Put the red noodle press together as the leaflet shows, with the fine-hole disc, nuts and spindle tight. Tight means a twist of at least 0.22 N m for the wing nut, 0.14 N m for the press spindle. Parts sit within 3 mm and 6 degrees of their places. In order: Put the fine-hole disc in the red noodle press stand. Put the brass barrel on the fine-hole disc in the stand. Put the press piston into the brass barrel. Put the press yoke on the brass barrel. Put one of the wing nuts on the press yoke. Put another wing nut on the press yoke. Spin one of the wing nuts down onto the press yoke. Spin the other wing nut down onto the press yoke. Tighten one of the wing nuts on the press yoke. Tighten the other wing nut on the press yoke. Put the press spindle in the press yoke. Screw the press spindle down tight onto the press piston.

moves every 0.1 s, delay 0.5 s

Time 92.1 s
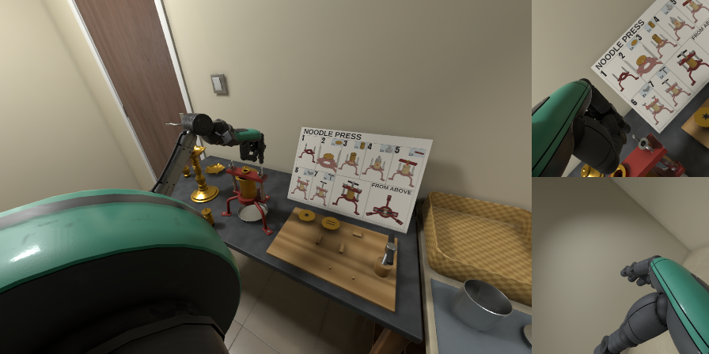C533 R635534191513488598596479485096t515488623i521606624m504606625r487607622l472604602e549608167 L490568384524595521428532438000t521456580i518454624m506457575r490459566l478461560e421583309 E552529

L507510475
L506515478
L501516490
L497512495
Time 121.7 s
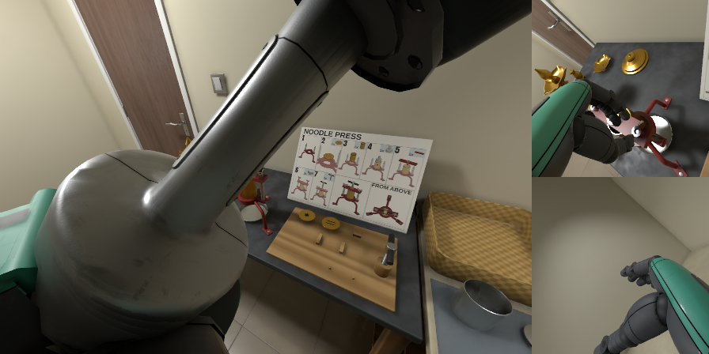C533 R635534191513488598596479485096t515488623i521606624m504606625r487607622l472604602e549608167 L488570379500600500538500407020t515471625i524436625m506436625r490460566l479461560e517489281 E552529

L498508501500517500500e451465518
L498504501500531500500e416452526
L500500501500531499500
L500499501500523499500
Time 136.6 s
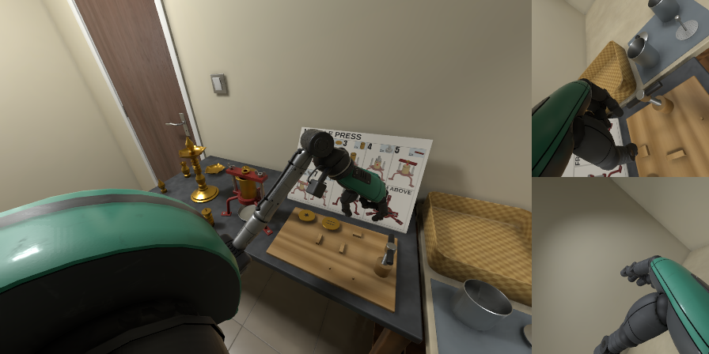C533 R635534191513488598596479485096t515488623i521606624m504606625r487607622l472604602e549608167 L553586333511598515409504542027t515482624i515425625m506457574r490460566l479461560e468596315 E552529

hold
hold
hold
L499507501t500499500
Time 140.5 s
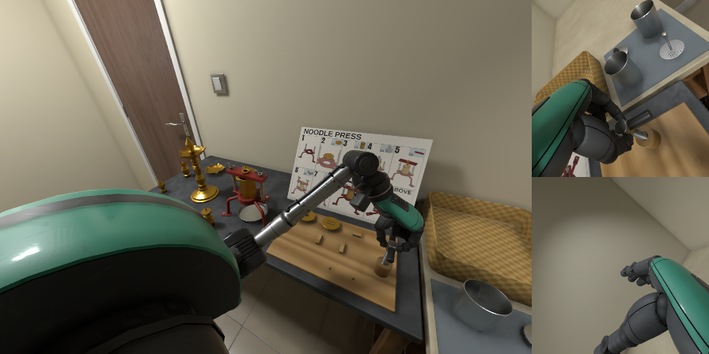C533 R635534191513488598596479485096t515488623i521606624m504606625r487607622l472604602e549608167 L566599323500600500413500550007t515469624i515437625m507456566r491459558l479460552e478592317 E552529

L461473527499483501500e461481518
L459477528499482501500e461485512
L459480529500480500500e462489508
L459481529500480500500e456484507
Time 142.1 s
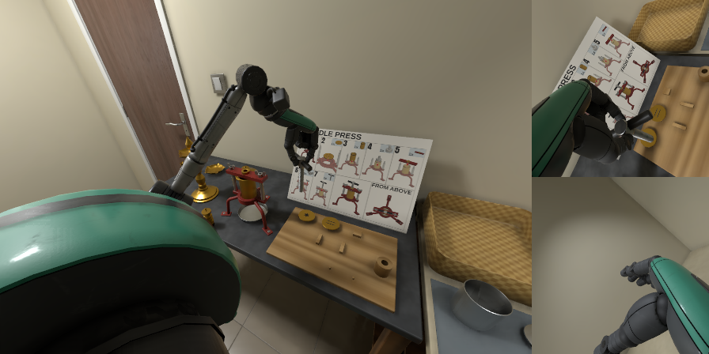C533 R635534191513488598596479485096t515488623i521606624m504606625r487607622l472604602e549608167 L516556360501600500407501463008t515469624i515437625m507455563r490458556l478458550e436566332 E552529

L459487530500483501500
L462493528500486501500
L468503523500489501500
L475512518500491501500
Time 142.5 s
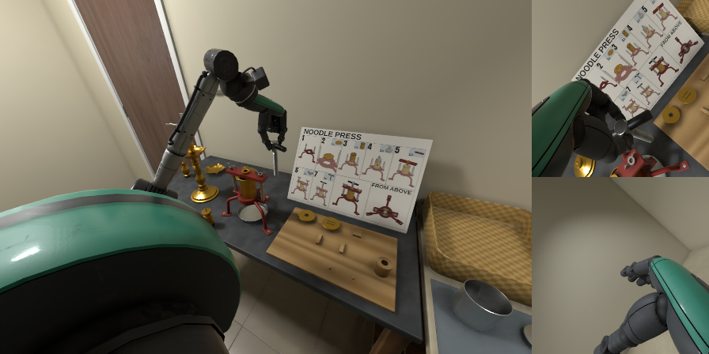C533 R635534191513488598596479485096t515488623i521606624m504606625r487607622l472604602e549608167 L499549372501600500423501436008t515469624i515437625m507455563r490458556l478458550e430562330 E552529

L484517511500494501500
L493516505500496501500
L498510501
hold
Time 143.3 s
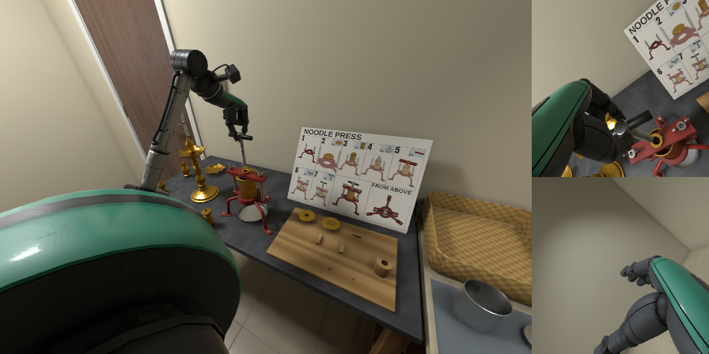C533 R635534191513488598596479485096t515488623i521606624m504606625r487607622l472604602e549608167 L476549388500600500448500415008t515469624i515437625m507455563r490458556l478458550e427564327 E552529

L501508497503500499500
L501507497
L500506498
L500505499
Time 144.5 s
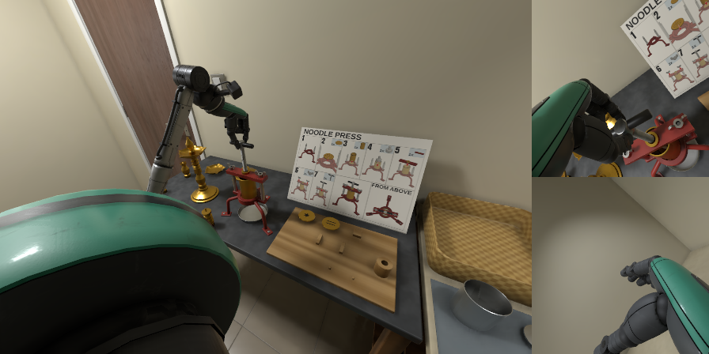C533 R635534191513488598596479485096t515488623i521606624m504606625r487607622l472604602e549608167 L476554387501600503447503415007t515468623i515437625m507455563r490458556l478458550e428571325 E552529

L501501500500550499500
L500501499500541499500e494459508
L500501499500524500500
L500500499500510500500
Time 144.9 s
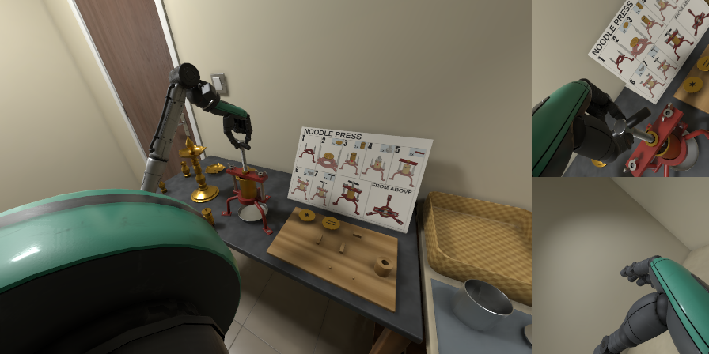C533 R635534191513488598596479485096t515488623i521606624m504606625r487607622l472604602e550608167 L476554388502600502412503453007t516468624i516437625m507455563r490457556l478458550e426567326 E552529

hold
hold
L501501499500499502500t501489497i502512496
L501501499500499503500t500496499i500504499
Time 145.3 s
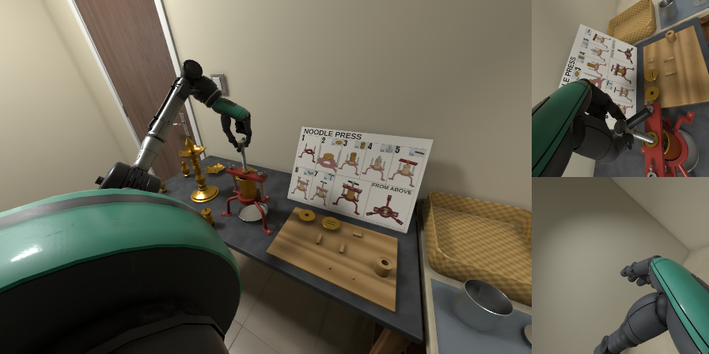C533 R635534191513488598596479485096t515488623i521606624m504606625r487607622l472604602e550608167 L476555387503600500401503516008t516468624i516437625m507455563r490457556l478458550e425552330 E552529

Lt500501500i500499500
Lt500501500i500499500
L500501500499500501500t500502500i500498500
Lt500502500i500498500
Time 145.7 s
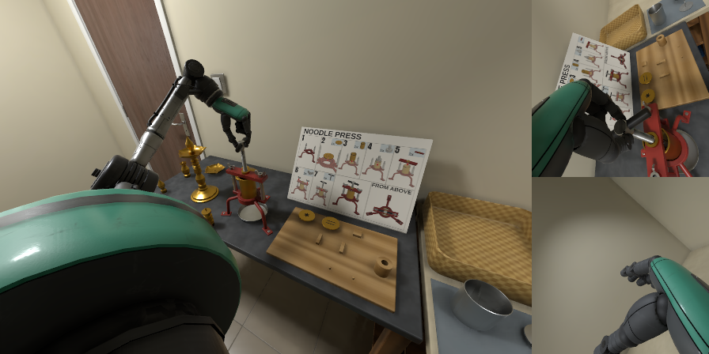C533 R635534191513488598596479485096t515488623i521606624m504606625r487607622l472604602e549608167 L476555387503600500402503520008t516468624i516437625m507455563r490457556l478458550e424549330 E552529

L501499500500500500500t500506500i500494500m500501502r500501501l500501501
L503499499t500511500i500489500m500501505r500500503l501503503
L505499499t500515500i499485500m500500506r500501504l500501504
L506499500t500518500i499483500m500500506r500503504l500501503
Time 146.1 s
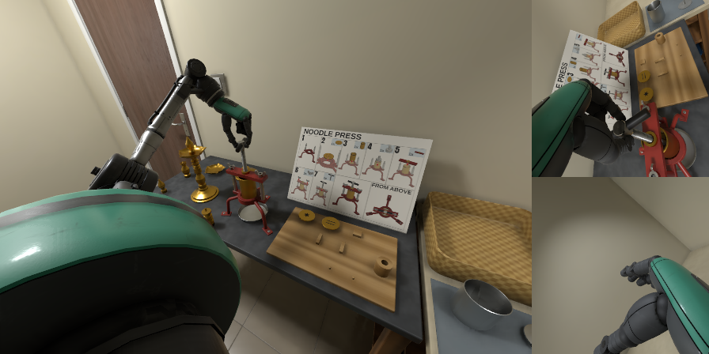C533 R635534191513488598596479485096t515488623i521606624m504606625r487607622l472604602e549608167 L476555387501600500402501520011t515471624i516436625m507455563r490457556l478458550e424548331 E552529

L508498505t500517500i500484500m500500506r500502505l500500505
L510498511m500501505r500501505
L516498516i500495500r500500504l501500504
L522500517
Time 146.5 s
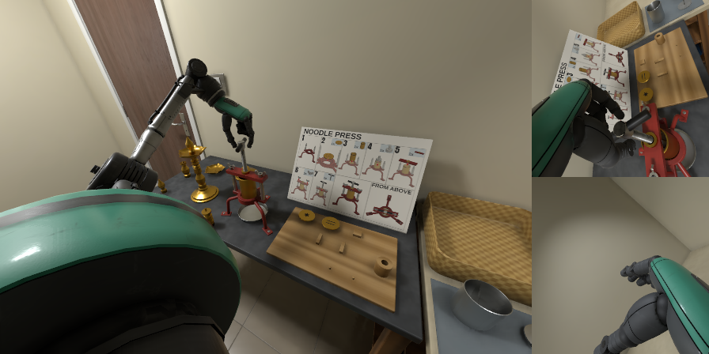C533 R635534191513488598596479485096t515488623i521606624m504606625r487607622l472604602e549608167 L477555387500600500402500520023t515479624i516427625m507456566r490457558l478460552e424548331 E552529

L528501509r500500501
L531502499
L528501486
L520501476t500497501
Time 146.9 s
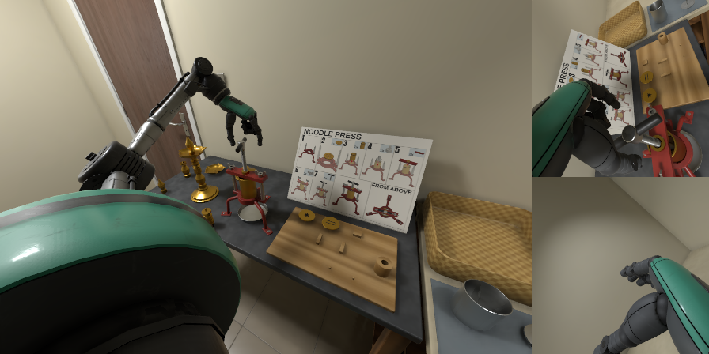C533 R635534191513488598596479485096t515488623i521606624m504606625r487607622l472604602e550608167 L482554391500600499402500520050t515498624i515409625m507456574r490460565l478461558e424537331 E552529

L509501469
L499501468e498569501
L487501473t502498500
L476502480
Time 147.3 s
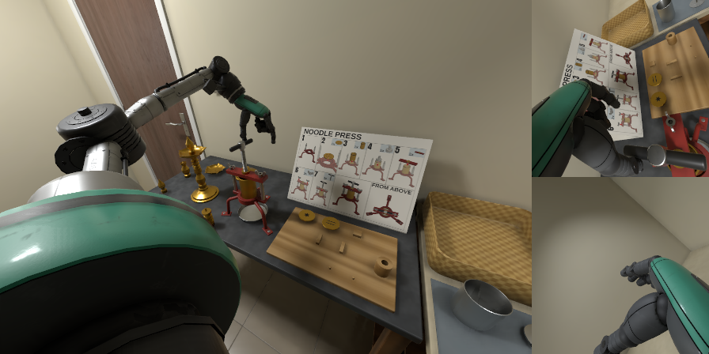C533 R635534191513488598596479485096t515488623i521606624m504606625r487607622l472604602e549608167 L492555392499600499402500520053t515500624i515408625m507456574r490460566l479461559e427524331 E552529

L469502490t503500500
L466502501t502502500e496512494
L470502514t502503500e492492497
L478502524
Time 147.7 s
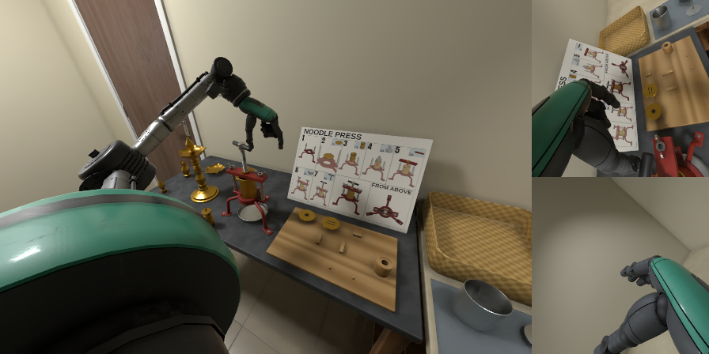C533 R635534191513488598596479485096t515488623i521606624m504606625r487607622l472604602e549608167 L493555379501600500402501520049t513496625i515408625m507456574r490460566l479461559e425548331 E552529

L491502530t500504499
L503502532
L515502528t498503499
L522501521t497502500
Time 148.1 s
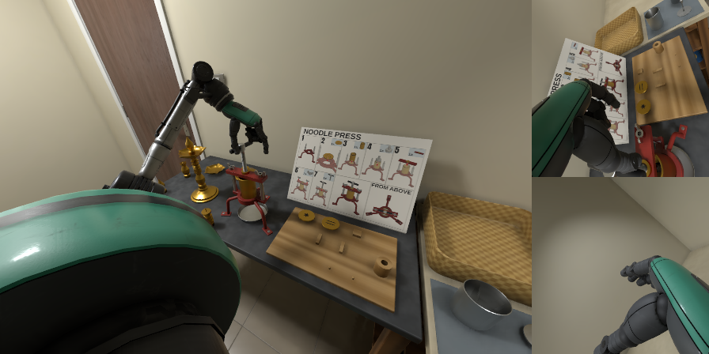C533 R635534191513488598596479485096t515488623i521606624m504606625r487607622l472604602e549608167 L481556379501600500402501519048t516495625i515408625m507456574r490460566l479461559e424556329 E552529

L529501509
L532502498t497499500
L530502486
L522502477t499496500
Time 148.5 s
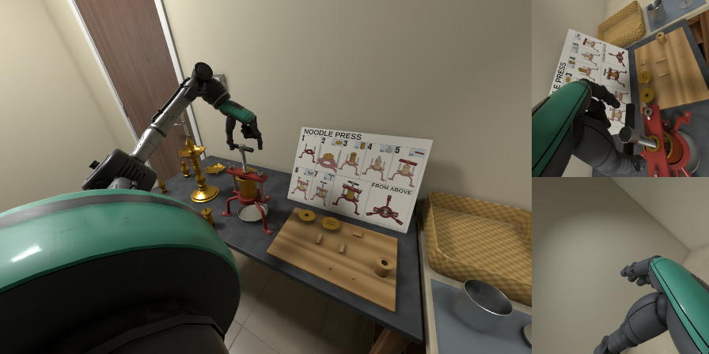C533 R635534191513488598596479485096t515488623i521606624m504606625r487607622l472604602e549608167 L480557390500600499402500520052t518499624i515408625m507456574r490460566l479461559e424546331 E552529

L510501470t500495501
L499501468e497566498
L487501472t502496501
L476502478t503498500
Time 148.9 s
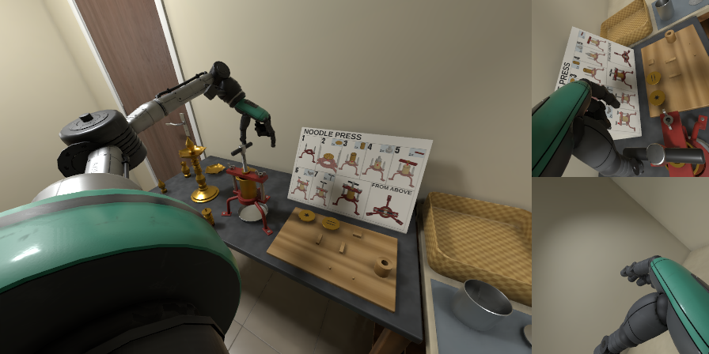C533 R635534191513488598596479485096t515488623i521606624m504606625r487607622l472604602e549608167 L492558391499600500402499520055t514502624i515408625m507456574r490460566l479461559e426527331 E552529

L470502490t503500500
L467502501t503502500
L471502514t502503500
L478502523t501504500
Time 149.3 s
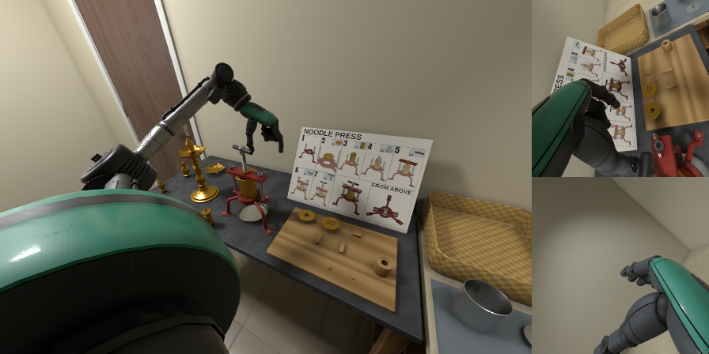C533 R635534191513488598596479485096t515488623i521606624m504606625r487607622l472604602e549608167 L494558381501600500402501520050t512497624i515408625m507456574r490460566l479461559e424544331 E552529

L490502530t500504500
L502502531t499504500
L515501528t498503499
L522501521
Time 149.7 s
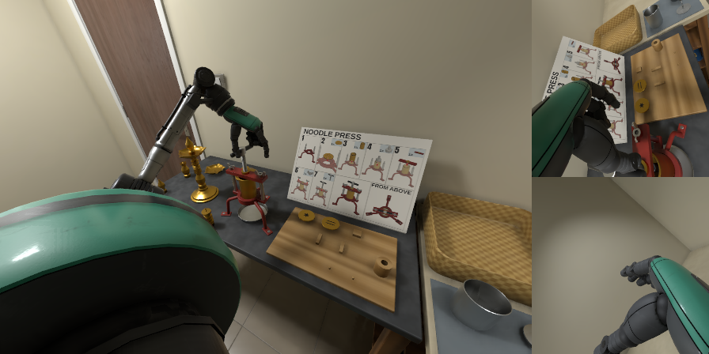C533 R635534191513488598596479485096t515488623i521606624m504606625r487607622l472604602e549608167 L483559378501600500402501519047t516495625i515408625m507456574r490460566l479461559e424558328 E552529

L528501511t497501499e502443500
L531501500t497499500e505462499
L530502487e501496500
L523502477t498497500e496527501
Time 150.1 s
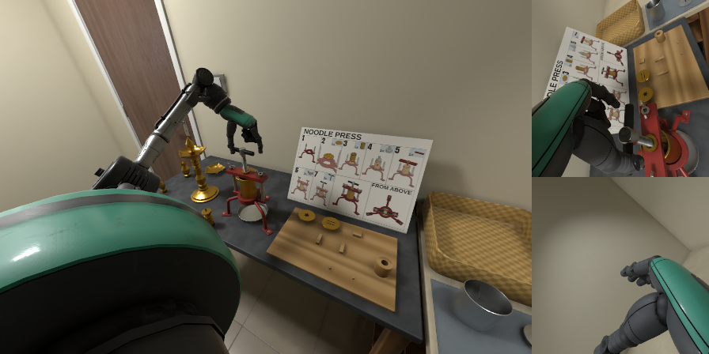C533 R635534191513488598596479485096t515488623i521606624m504606625r487607622l472604602e549608167 L480560389500600499402500520051t517499625i515408625m507456574r490460566l479461559e424550330 E552529

L513501470t500496501e495557500
L501501468t501496501e500567498
L486501472t503496501
L477501478
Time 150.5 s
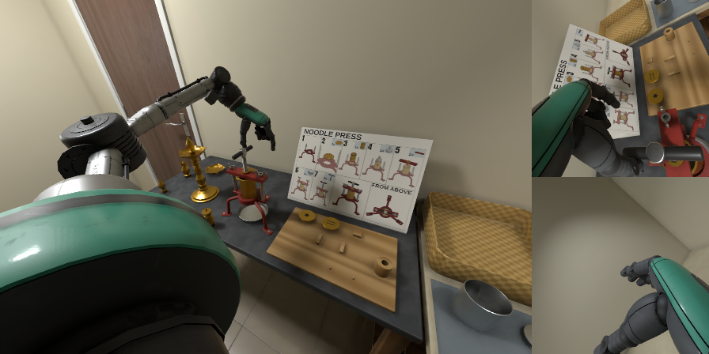C533 R635534191513488598596479485096t515488623i521606624m504606625r487607622l472604602e549608167 L492561391499600500402499520055t514502624i515408625m507456574r490460566l479461559e425528331 E552529

L469503488t503500500
L468502500t503501500
L472502513t503503500
L480502522
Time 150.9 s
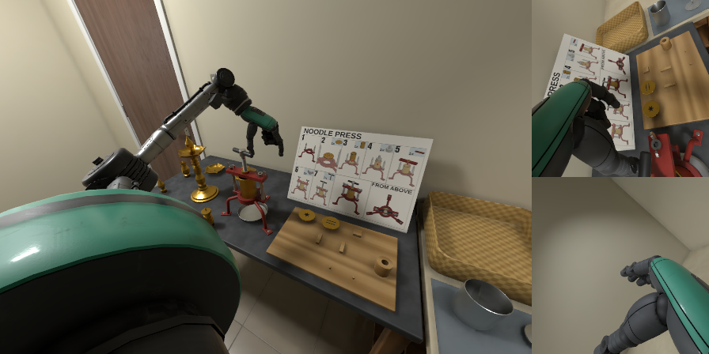C533 R635534191513488598596479485096t515488623i521606624m504606625r487607622l472604602e549608166 L494561381501600500402500520051t512498624i515408625m507456574r490460566l479461559e424546331 E552529

L490501524t500504499
L498500520
L501500511t498503499
Lt497502500
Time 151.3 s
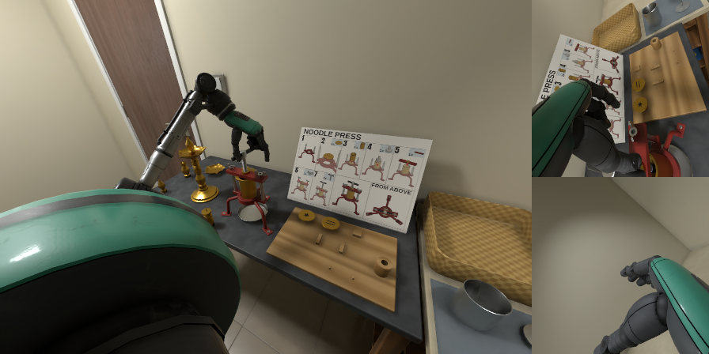C533 R635534191513488598596479485096t515488623i521606624m504606625r487607622l472604602e549608167 L483562378501600500402501519048t516495625i515408625m507456574r490460566l479461559e424560328 E552529

hold
Lt497501500
Lt497500500
L501500504
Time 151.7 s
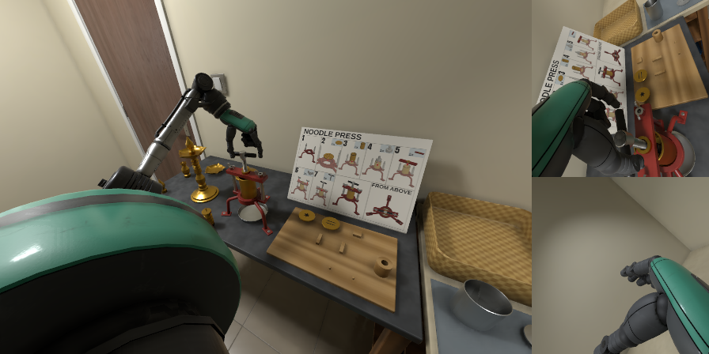C533 R635534191513488598596479485096t515488623i521606624m504606625r487607622l472604602e549608167 L479563386500600499402500520051t518498624i515408625m507456574r490460566l479461559e424554330 E552529

L502500510t497499500
L508501515
L517501518
L524501515t498499500
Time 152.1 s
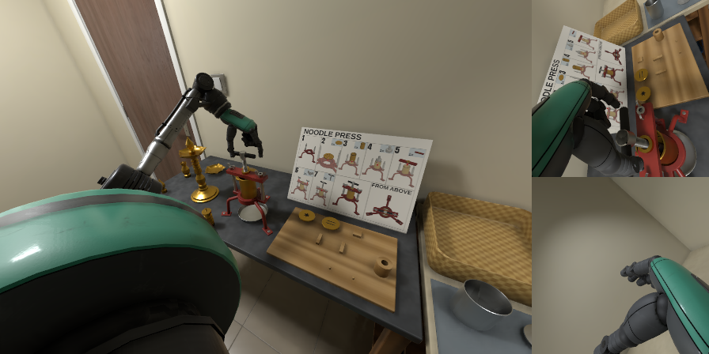C533 R635534191513488598596479485096t515488623i521606624m504606625r487607622l472604602e549608167 L479563386500600500402500519052t516499624i515408625m507456574r490460566l479461559e424554330 E552529

L527501506t498498500e502445501
L528501494
L527502482t500497500
L519501475
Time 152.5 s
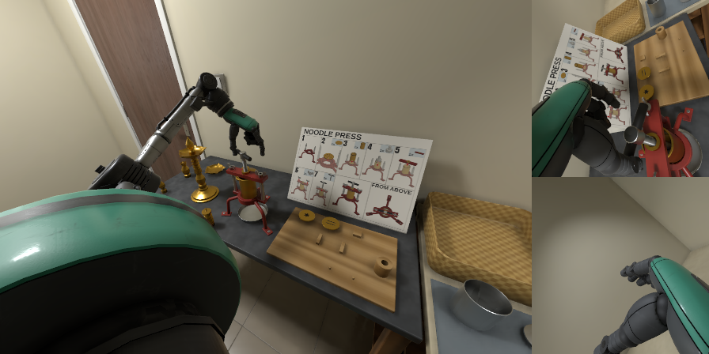C533 R635534191513488598596479485096t515488623i521606624m504606625r487607622l472604602e550608167 L483564391500600499402500520053t515500624i515408625m507456574r490460566l479461559e425544331 E552529

L508501470t502497500e500565499
L497501471e502561494
L483502474t503498501
L475501481
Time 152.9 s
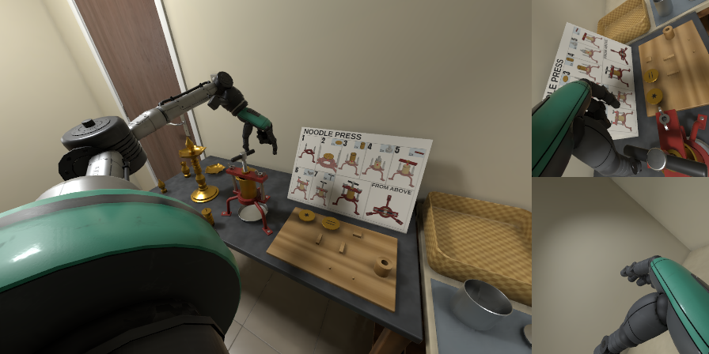C533 R635534191513488598596479485096t515488623i521606624m504606625r487607622l472604602e549608167 L492564391499600500402499520053t512500624i515408625m507456574r490460566l479461559e425529331 E552529

L469502491t503501501
L470502502t503502500
L474502514t502503500
L482501521t501504499
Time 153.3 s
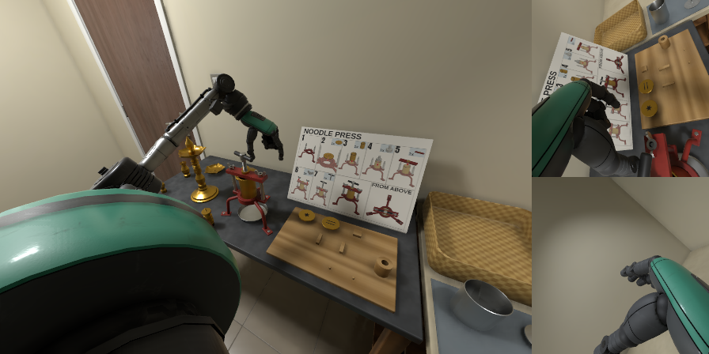C533 R635534191513488598596479485096t515488623i521606624m504606625r487607622l472604602e549608166 L494565380501600500402501520049t513497624i515408625m507456574r490460566l479461559e425550330 E552529

L490501521
L498500517t499504499
L503500513
L506500512t497503500
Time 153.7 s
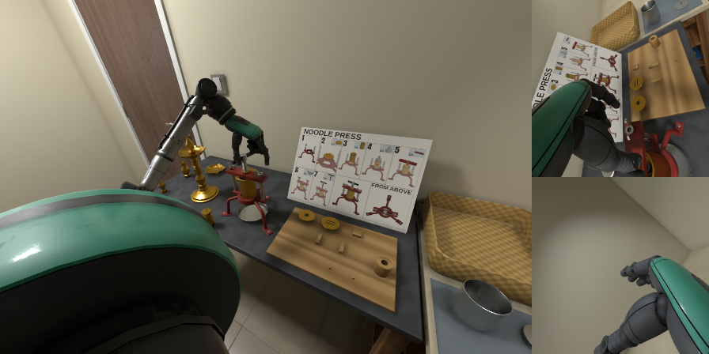C533 R635534191513488598596479485096t515488623i521606624m504606625r487607622l472604602e549608167 L483565378501600500402501519048t516495625i515408625m507456574r490460566l479461559e424562327 E552529

L506500512
L505500511
L503500508t491499500
Lt490499500
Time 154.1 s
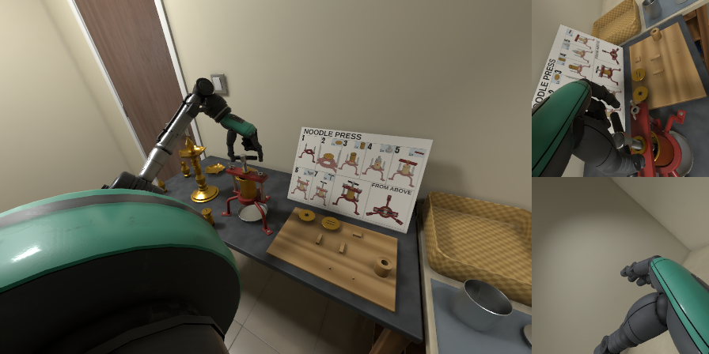C533 R635534191513488598596479485096t515488623i521606624m504606625r487607622l472604602e549608167 L479566385500600499402500520050t520498624i515408625m507456574r490460566l479461559e424557329 E552529

Lt490498500
L502500502t489497500
Lt488497500
L505500505t487496500
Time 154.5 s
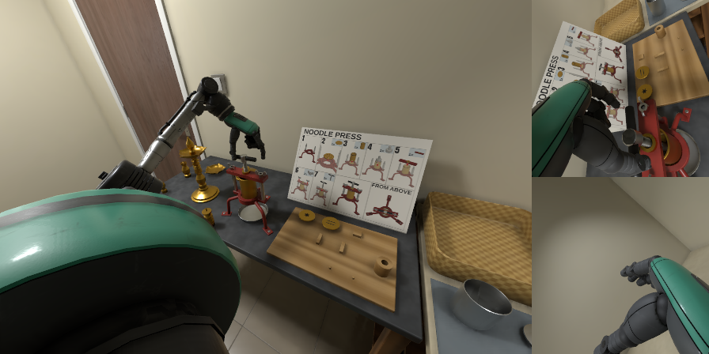C532 R635534191513488598596479485096t515488623i521606624m504606625r487607622l472604602e550608167 L481566389500600499402500519054t526501624i515408625m507456574r490460566l479461559e425552331 E552529

L507500509t486495500
L506499509t485494501
Lt478492500
Lt475490500
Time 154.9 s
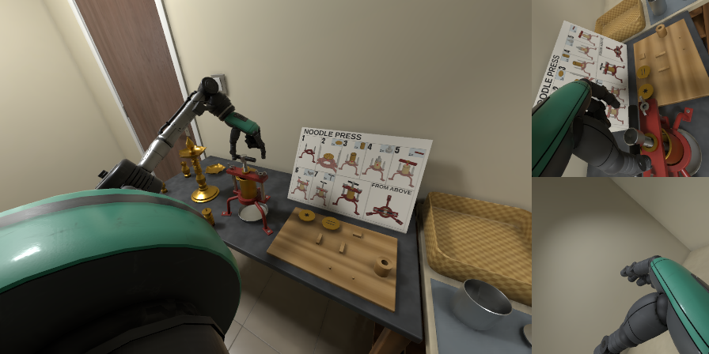C532 R635534191513488598596479485096t515488623i521606624m504606625r487607622l472604602e550608167 L481566390500600499402500519055t526502624i515408625m507456574r490460566l479461559e425551331 E552529

L504500504t474489500
Lt472488500
Lt471487500
L503500501t470492500i500494500
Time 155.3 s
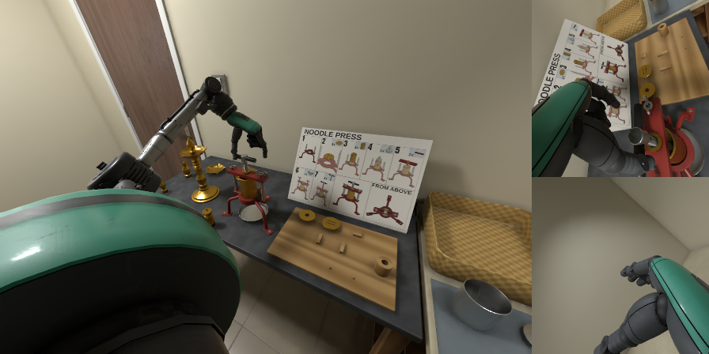C532 R635534191513488598596479485096t515488623i521606624m504606625r487607622l472604602e550608168 L483566392500600499402500518057t530504623i515408625m507456574r490460566l479461559e425548332 E552529

L500500496t469498499i500489499
L496499491t470502498i500488498
L493498488t470503496
L493490489t475503495
L495478493501502500500
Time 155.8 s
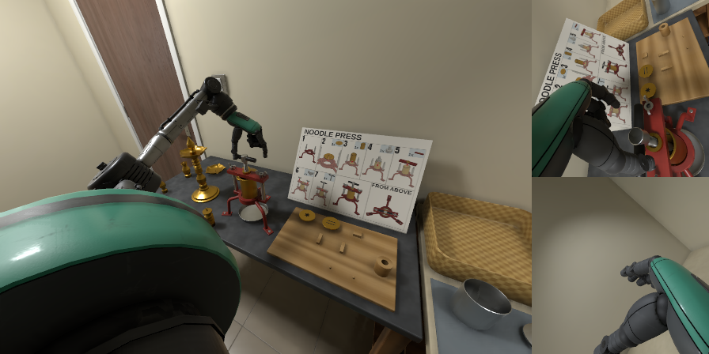C532 R635534191513487598596479485096t515488623i521606624m504606625r487607622l472604602e550608168 L483566392500600499401500517056t530504623i515408625m507456574r490460566l479461559e426548332 E552529

L498468492503499500500t491500497
L498467483506494498500t510503502
L497472474509490497500t517504503e497522491
L495479470510487496500t516503503e492526485
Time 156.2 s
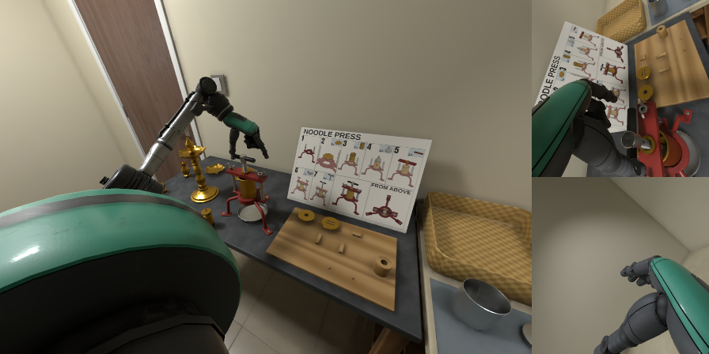C532 R635534191513488598596479485096t515488623i521606624m504606625r487607622l472604602e549608167 L480565387501600500402501517066t513507624i515396624m507456574r490460566l479461559e425555330 E552529

L495483470511486496500e488522482
L495485470511486496500e489521482
L496485471511486496500t502500500e490517483
L497485471511487496500t501500500e493516485
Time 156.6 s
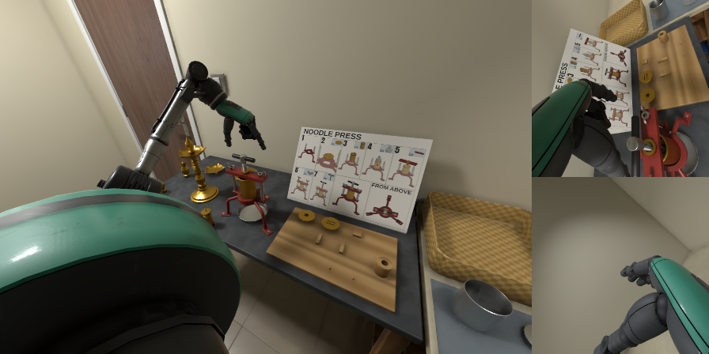C533 R635534191513488598596479485096t515488623i521606624m504606625r487607622l472604602e549608166 L479555383501600504401501515069t498509620i515395624m507456574r490460566l479461559e424556329 E552529

L497487473510488496500e495513487
L498490479508490497500e497509491
L499494487504494498500e497504494
L499497495
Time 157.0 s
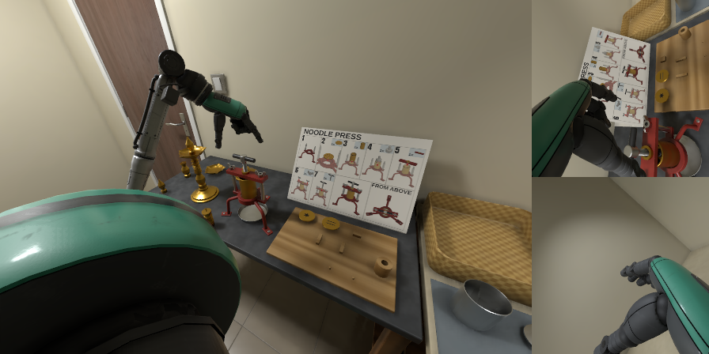C533 R635534191513488598596479485096t515488623i521606624m504606625r487607622l472604602e549608167 L477547372505598521400506496072t514512623i515395624m507456574r490460566l479461559e421565323 E552529

L500499499500500500500
L500500500
hold
L500500500500500500500
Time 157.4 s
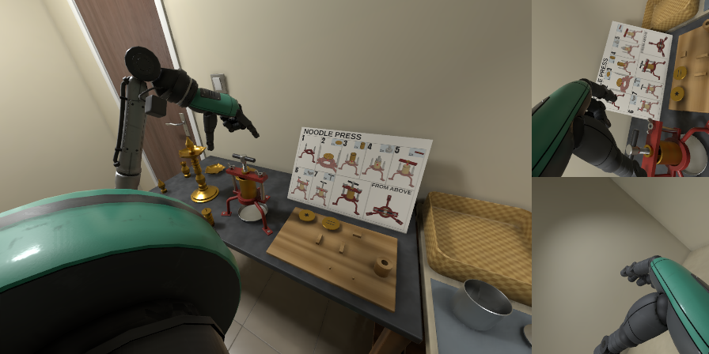C533 R635534191513488598596479485096t515488623i521606624m504606625r487607622l472604602e549608167 L476542362505593536403513481072t515512623i515395624m507456574r490460566l479461559e419571317 E552529

L500500500
hold
hold
hold
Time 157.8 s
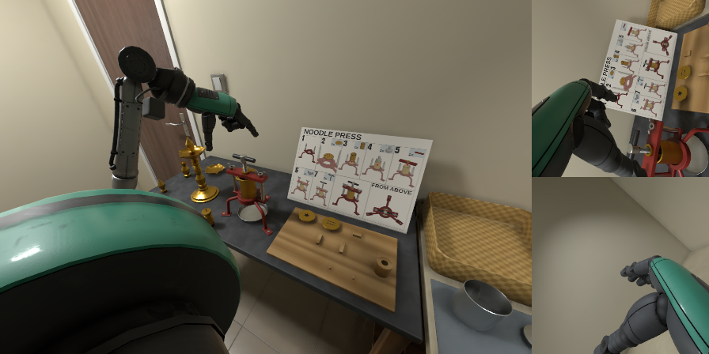C533 R635534191513488598596479485096t515488623i521606624m504606625r487607622l472604602e549608167 L476541361505593537403514479072t515512623i515395624m507456574r490460566l479461559e418571317 E552529

hold
hold
hold
hold
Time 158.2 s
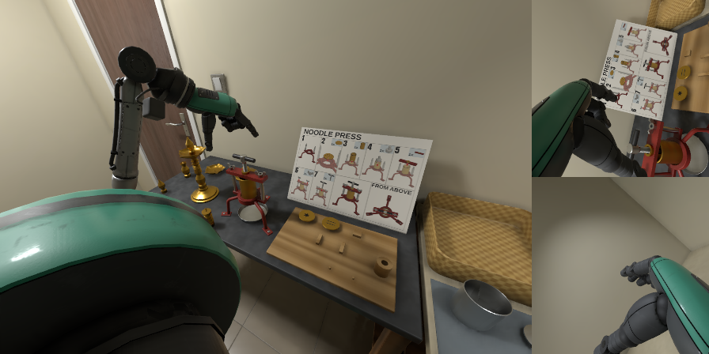C533 R635534191513488598596479485096t515488623i521606624m504606625r487607622l472604602e549608167 L476541361505593537403514479072t515512623i515395624m507456574r490460566l479461559e418572317 E552529

hold
